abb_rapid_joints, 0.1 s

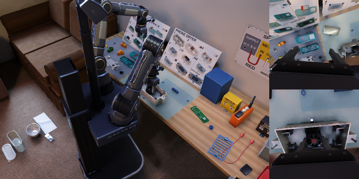R joints -37 49 -5 110 -24 34 43, 368 13 828, 0 0 -100, 20 -98 0, 49. L joints 7 23 -5 85 -19 69 -16, 483 350 1001, 0 0 -100, -19 -98 0, 110. Torso joints 499. Base. Camera -296 -962 2010, 34 62 -71, 88 -48 0
T_ROB_R: MoveAbsJ [-37.5,49.4,-5.0,110.1,-23.6,34.2,43.3], vmax, fine, tool0;
T_ROB_R: g_MoveTo 48.8;
T_ROB_L: MoveAbsJ [6.6,22.9,-5.4,85.1,-18.9,68.9,-15.9], vmax, fine, tool0;
T_ROB_L: g_MoveTo 110.0;
Set_torso [499.1];
Set_base [0.0,0.0,0.0];

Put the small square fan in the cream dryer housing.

T_ROB_R: MoveAbsJ [-37.4,49.3,-5.1,110.4,-23.7,33.9,43.3], vmax, fine, tool0;
T_ROB_R: g_MoveTo 39.4;
